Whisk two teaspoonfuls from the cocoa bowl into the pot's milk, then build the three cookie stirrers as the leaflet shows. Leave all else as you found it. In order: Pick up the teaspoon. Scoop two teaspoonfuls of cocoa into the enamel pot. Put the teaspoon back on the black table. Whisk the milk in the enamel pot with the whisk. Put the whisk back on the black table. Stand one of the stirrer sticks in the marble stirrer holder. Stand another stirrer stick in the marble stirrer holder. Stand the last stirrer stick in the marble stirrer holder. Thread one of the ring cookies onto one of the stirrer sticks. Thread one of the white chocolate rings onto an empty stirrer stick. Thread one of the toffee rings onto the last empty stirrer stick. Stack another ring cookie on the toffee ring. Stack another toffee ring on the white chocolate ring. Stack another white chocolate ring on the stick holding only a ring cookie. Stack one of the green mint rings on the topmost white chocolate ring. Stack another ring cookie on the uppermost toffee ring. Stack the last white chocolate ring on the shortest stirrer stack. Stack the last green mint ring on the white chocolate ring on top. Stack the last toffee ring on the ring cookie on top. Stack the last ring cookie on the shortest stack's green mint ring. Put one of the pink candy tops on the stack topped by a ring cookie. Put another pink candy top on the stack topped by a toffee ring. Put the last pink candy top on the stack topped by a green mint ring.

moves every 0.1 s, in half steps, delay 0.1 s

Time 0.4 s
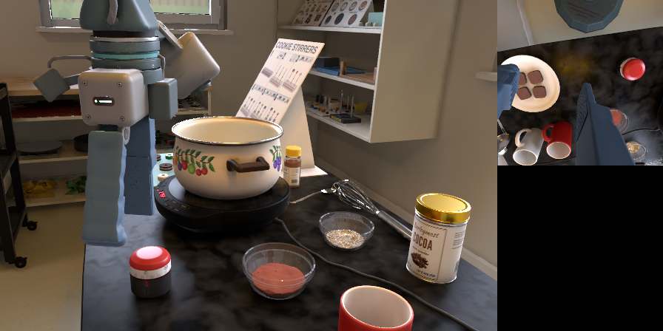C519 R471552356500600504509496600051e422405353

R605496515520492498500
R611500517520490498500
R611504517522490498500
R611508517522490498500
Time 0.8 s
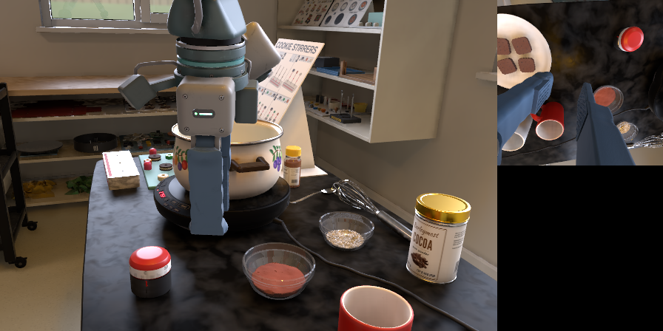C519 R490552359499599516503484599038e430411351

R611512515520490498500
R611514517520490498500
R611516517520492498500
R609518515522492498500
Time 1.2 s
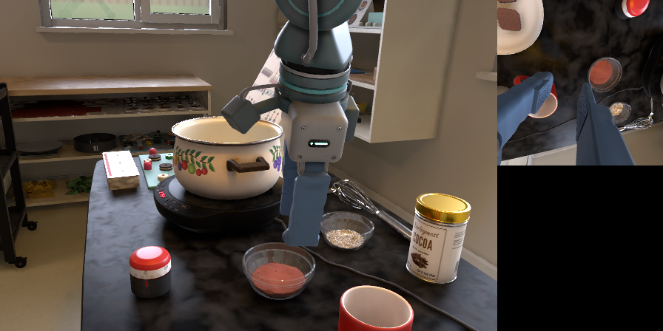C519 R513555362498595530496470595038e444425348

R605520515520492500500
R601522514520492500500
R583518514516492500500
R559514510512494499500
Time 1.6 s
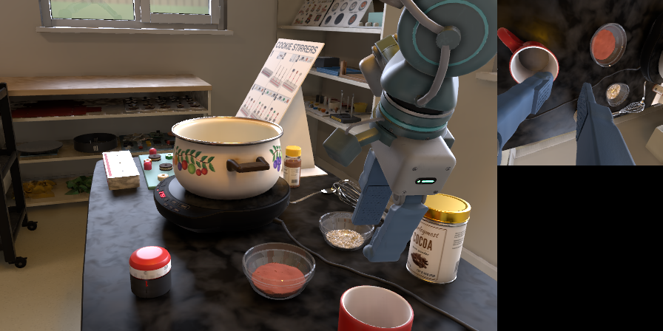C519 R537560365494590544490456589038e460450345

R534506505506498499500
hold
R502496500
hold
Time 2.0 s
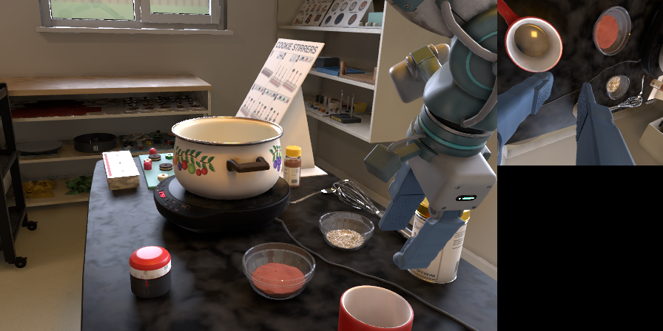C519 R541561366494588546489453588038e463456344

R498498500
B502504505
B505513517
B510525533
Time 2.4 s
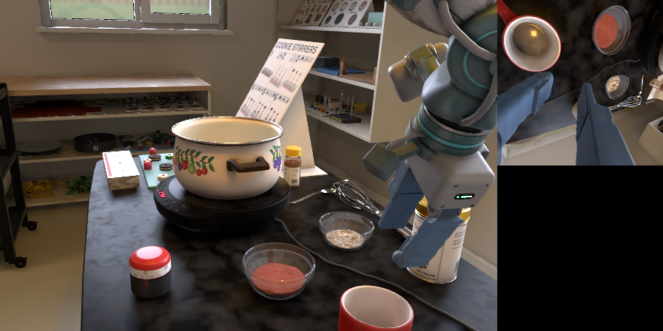C519 R542561368494588546489453588038e463456345

R499500508500500500500 B515537549
B518547562
B520554570
B520556573
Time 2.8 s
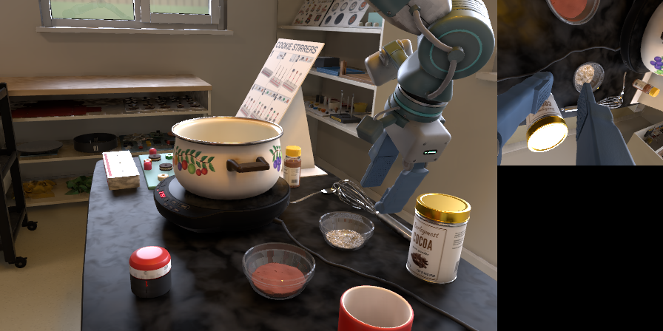C519 R545561417486588545474453584038e472456382

B520555572
B519551566
B516543556
B512531542
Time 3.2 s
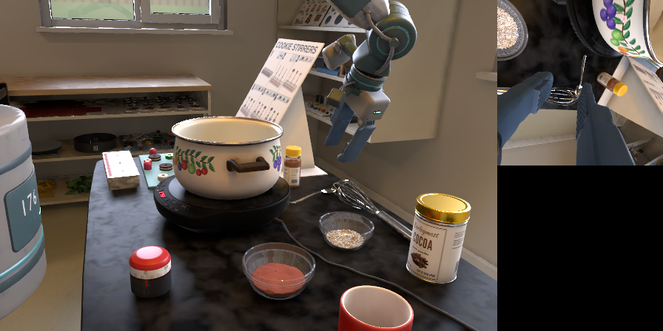C519 R540561466478588542460453579038e474455413

B507518525
hold
hold
hold
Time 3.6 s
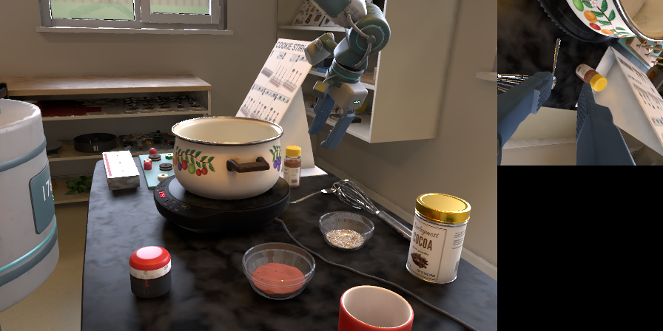C519 R536561482476588540455453576038e473455431

hold
hold
hold
hold
R498500498
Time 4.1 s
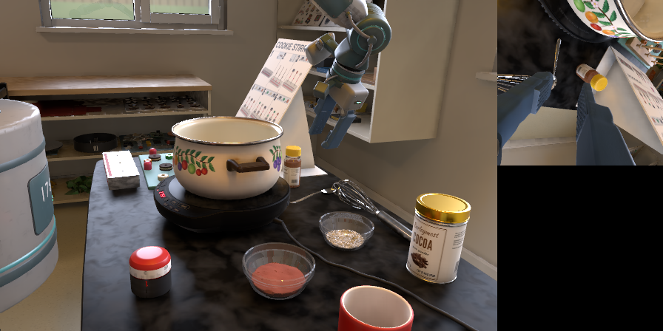C519 R536561482476588540455453576038e473456431

R498510500e504524500
R498528500e504540500
R496544500e504554502
R498552498e506560503
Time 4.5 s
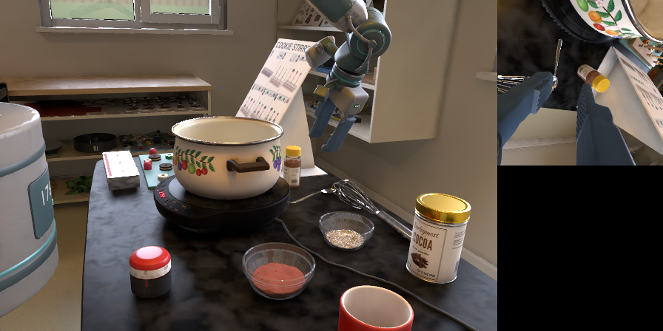C519 R536565482476588540455453576038e473461431

R498548498e504558500
R498544500e504556500
R498540500e502554502
R496544500e504556502
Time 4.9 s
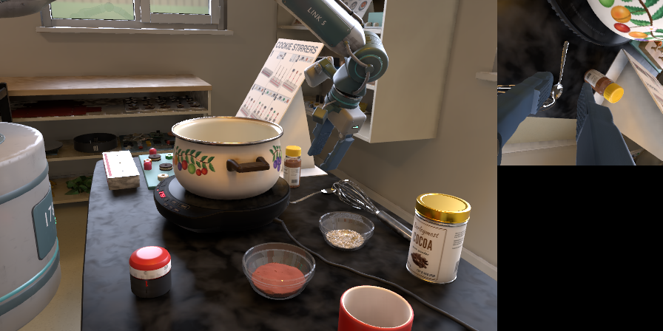C519 R537576482476588540455453576038e473471431

R498542498e504554500
R498540500e504552500
R498530500e502546500
R496516500e500534500
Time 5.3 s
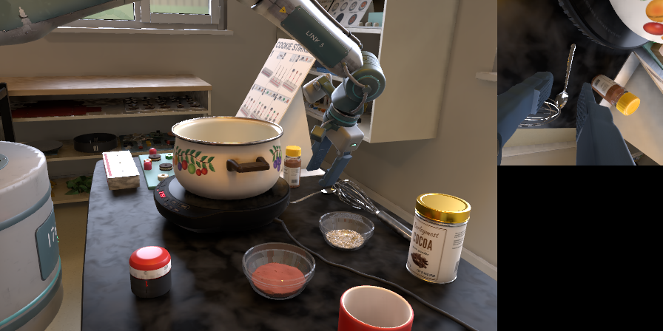C519 R537585482476588540456453576038e473480431

R498502498
hold
hold
hold
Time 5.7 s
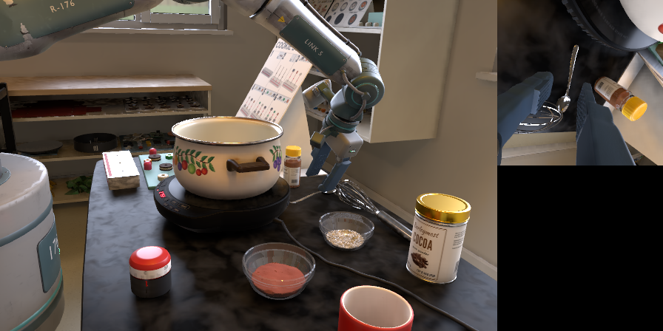C519 R537586482476588540455453576038e473481430

R494510503500500500475
R491522507500498500500
R491530509
R495528512
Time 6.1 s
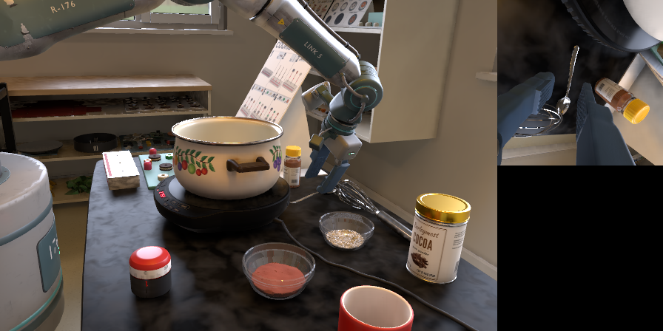C519 R536588483476588540455453576028e473482431

R503524514
R510520517
R516520518
R514520518
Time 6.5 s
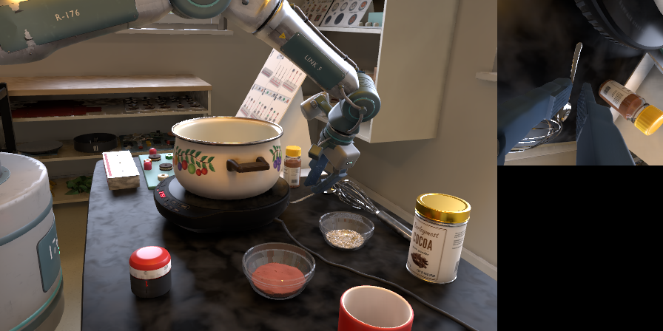C519 R537594486475588540455453576013e475488433

R509522511
R504522502
R503520494
R501516492
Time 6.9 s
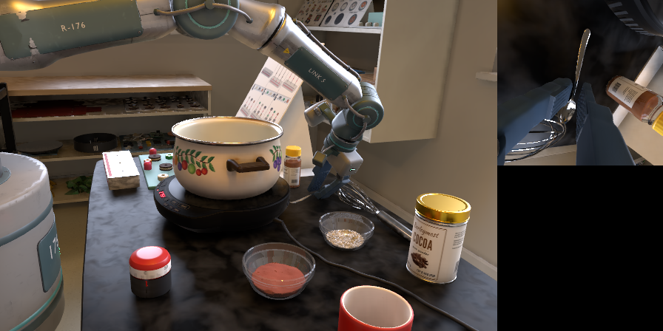C519 R539599488475588540455453576013e476495434

R501512494
R498516498
R498516498
hold
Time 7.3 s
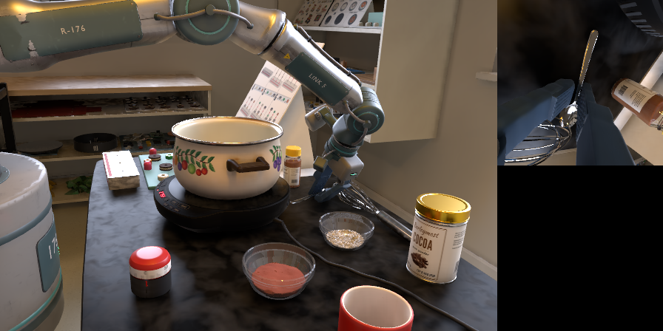C519 R540600487476588540455453576010e477497434

hold
hold
R496514500502500500491
hold
hold
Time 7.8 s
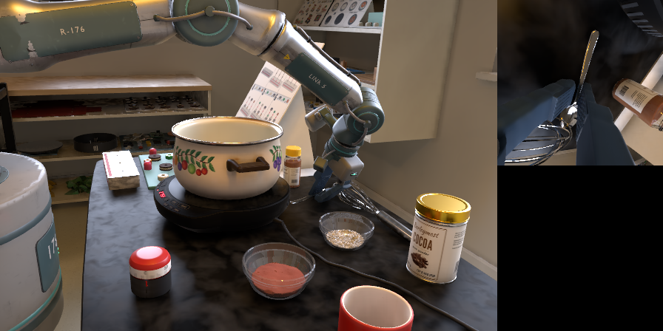C519 R540601487476589540455454576008e477497434

R496510502
hold
hold
hold
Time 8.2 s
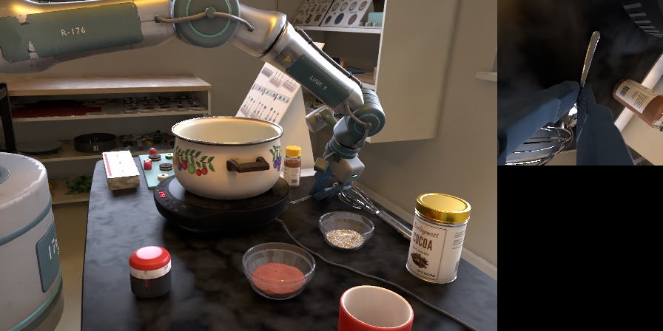C519 R540601487475588541455452576004e477498434

hold
R491500505
R487490511
R478484520
R474476521
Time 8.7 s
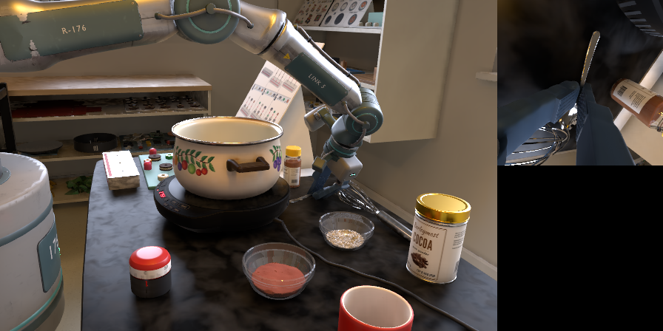C519 R538600488475588540455453576004e476496434

R480456514
R489436505
R496412498
R496400496
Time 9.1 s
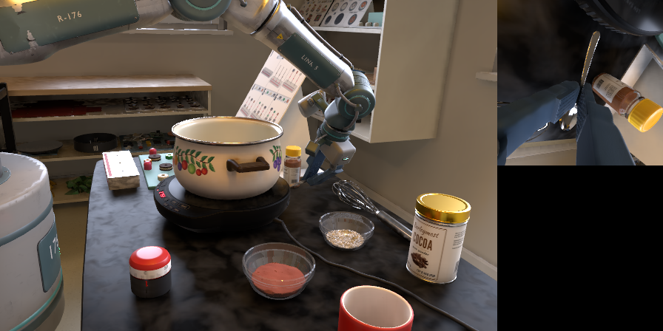C519 R536591491476588540455453576004e474487436

R497388492
R493382487498502502500
R490380481498504502500
R489380473498506504500
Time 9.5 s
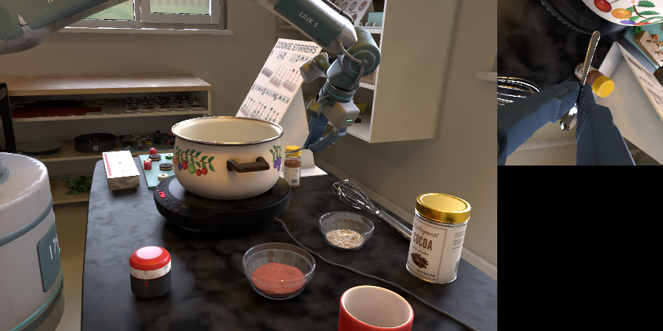C519 R535566489477589540456454577004e467470433

R482388458498508504500
R480394444495510506500
R471412425493514507500
R465432410493518507500
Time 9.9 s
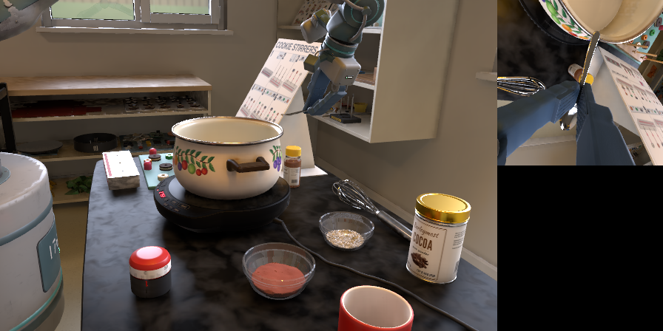C519 R531545478477589539464455581004e460455426

R460460397493520509500
R457484391491522509500
R457510389491524511500
R459524389491524511500
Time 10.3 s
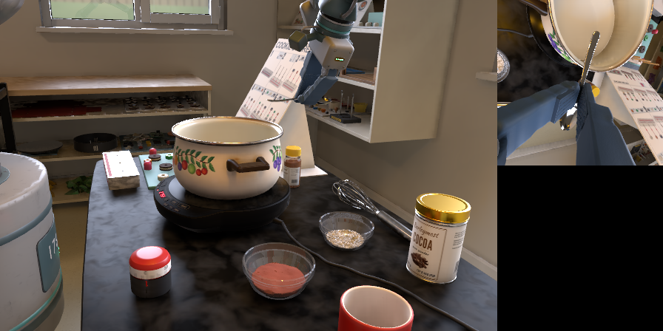C519 R524540460478590539477457587004e453446418

R459538391493522511500
R460546395493520511500
R460552397493520509500
R462556402493520509500
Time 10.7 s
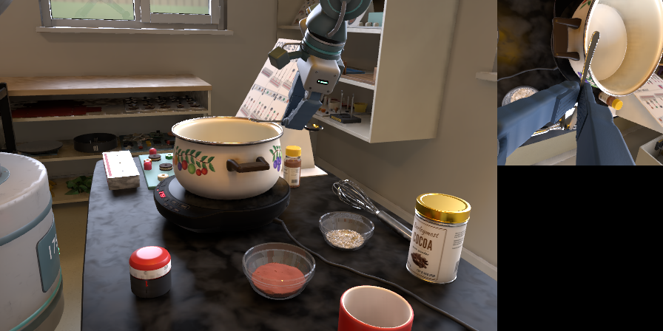C519 R515550436477589539497460591004e449440405

R462560404495520510500
R463564406495520510500
R463564406495520510500
R463564408495520510500
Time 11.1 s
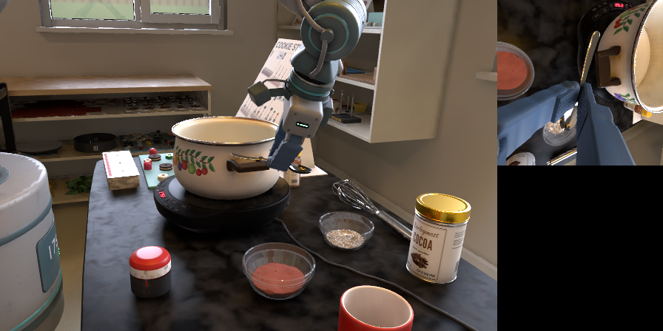C519 R507563416477589540513462592004e451442396

R463562410497520510500
R466556416497518510500
R473542433497514508500
R480528456497510506500
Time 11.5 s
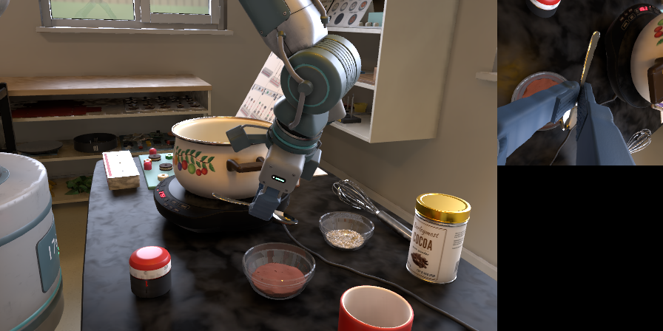C519 R501573400476587542526464590004e454446388

R488512479
hold
hold
hold
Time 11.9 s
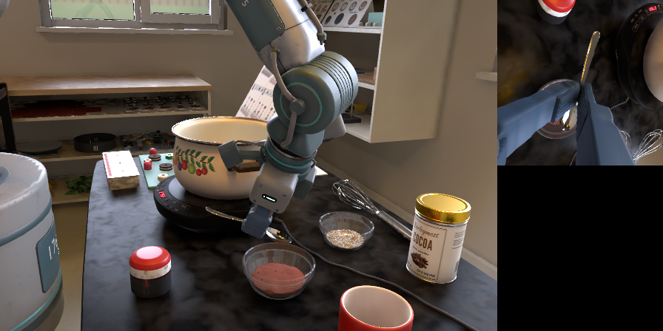C519 R500576396476587542530465589004e455447384

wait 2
R498496502
R496496502
hold
R498496502
R498496502
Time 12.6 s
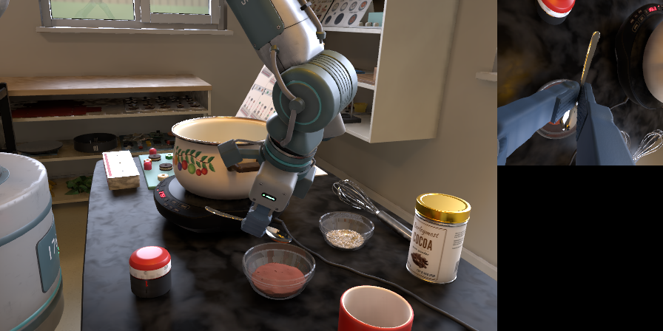C519 R500576396476587542530465589004e454447384

hold
R496498502500500504500
R496500502503500512500
R494502501504500521500
R492504503505500527500
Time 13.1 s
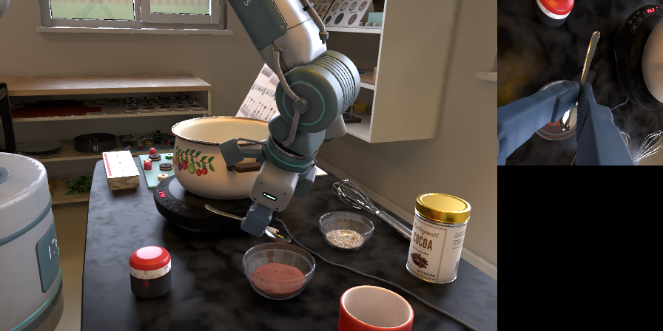C519 R499576396473586542531466589004e456448384

R490504503507500529500
R490504503507500531500
R492502503507500531500
R492502503507500531500
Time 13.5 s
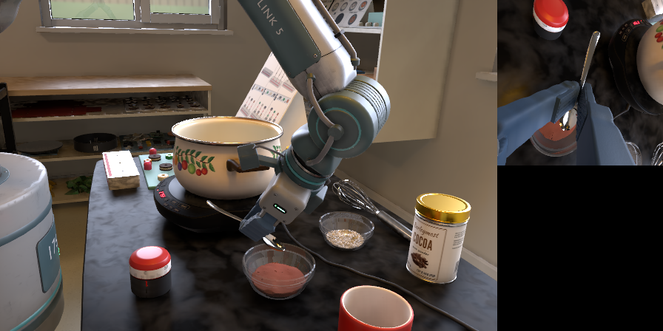C519 R498577397454576546538470587004e464460382

R492504503507500529500
R494510503507500529500
R496518502505500529500
R498530502505500527500
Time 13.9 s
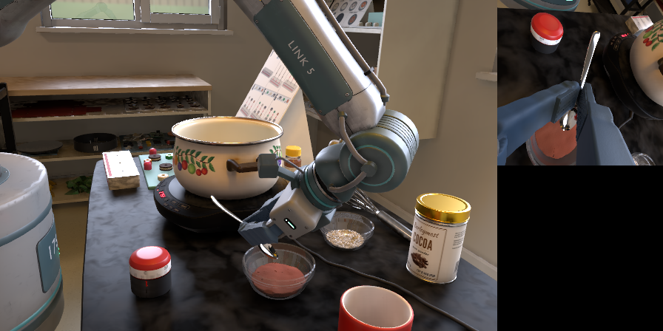C519 R497579397440562550544474586004e472472380

R502534500504500517500
R506532501502500504500
R510524499499500492500
R512522497496500481500
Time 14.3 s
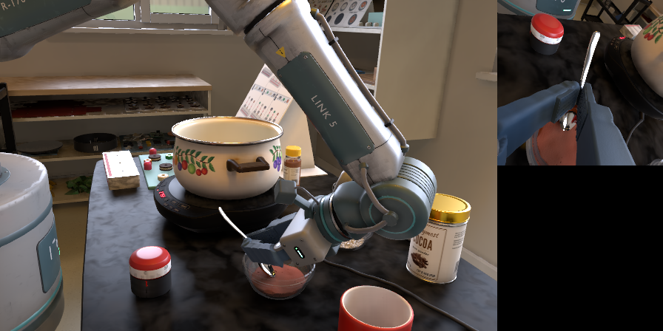C519 R498586397434555551546477585004e475482379

R517520496494500475500
R517516496493500471500
R514512497493500469500
R512508499493500467500
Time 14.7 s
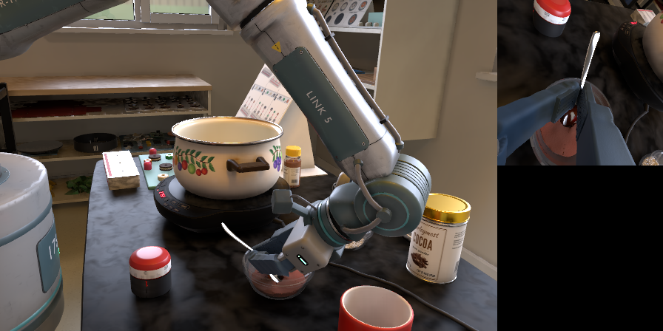C519 R502590396444567549542472586004e473476380

R510504499493502469500
R508502499491502469500
R506498499491500469500
R506496499493498469500
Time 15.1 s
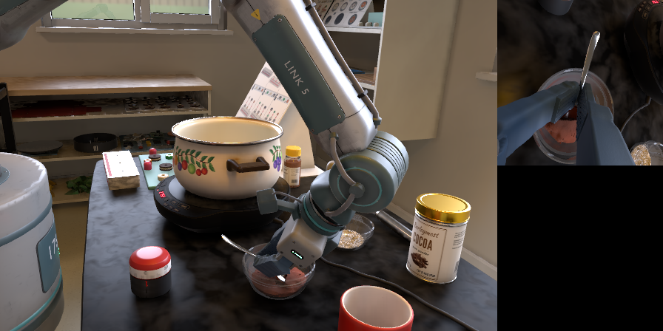C519 R504592396459579546537468587004e469469381

R504494498493500469500
R504492498493500469500
R502486500493500469500
R502484502493500469500
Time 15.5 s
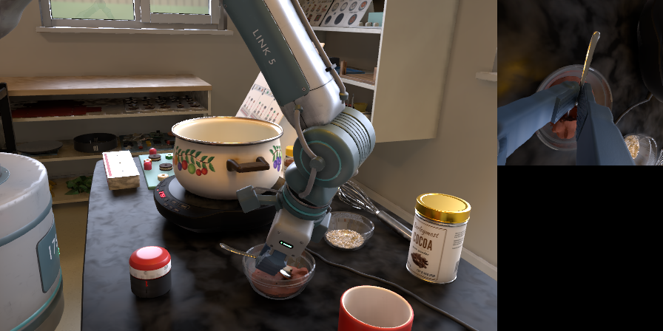C519 R505591395477588542529466589003e463459382

R500480502493500469500
R496478502493500469500
R494474501493500469500
R492472501493500469500
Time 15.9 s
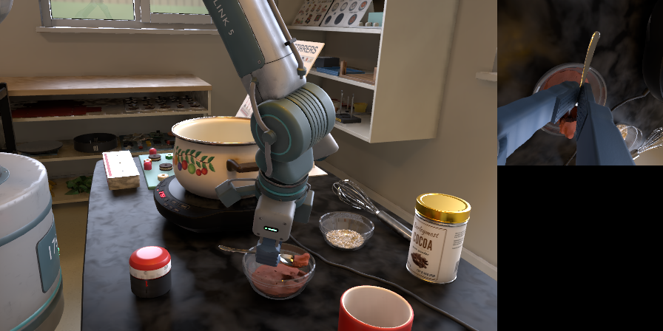C519 R505587395499593537520464591003e454446384

R492472503495500473500
R492476503496500479500
R494484501497500488500
R496492500499500494500
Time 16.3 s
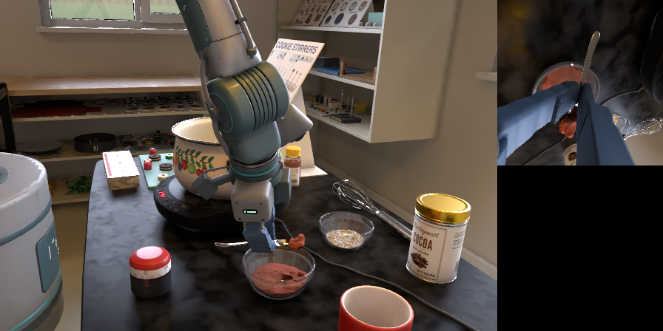C519 R504583396515593533514465592003e447440386

hold
hold
hold
hold
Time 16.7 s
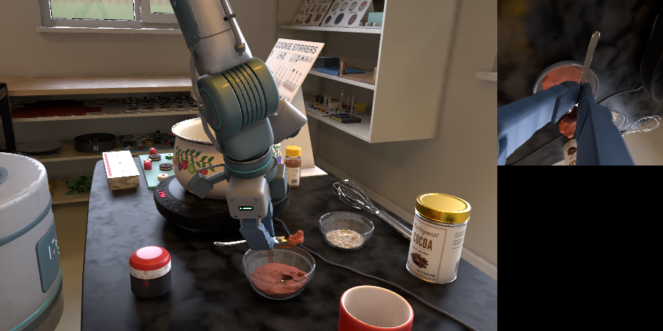C519 R504582395516593533514465593003e447440386

R492480515500502500500
R487462531500504500500
R481438550498506498500
R478426562500508500500
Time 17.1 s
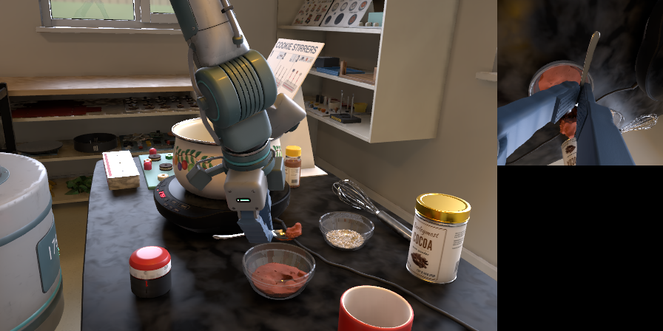C519 R503579398517593533515465592003e444437388

R475416572500510500500
R472416578502510500500
R470416581502510500500
R469418585502510500500
